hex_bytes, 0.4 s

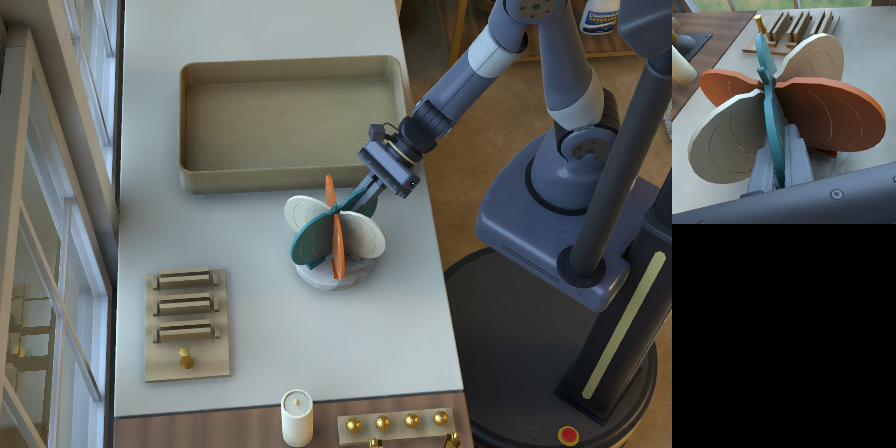R 65 1543 1071, -64 59 -50, -62 0 79, 6. Base. Camera 1673, 2 83 56, 100 -2 0

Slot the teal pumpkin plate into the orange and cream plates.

7F98037F8800800800D42800800800
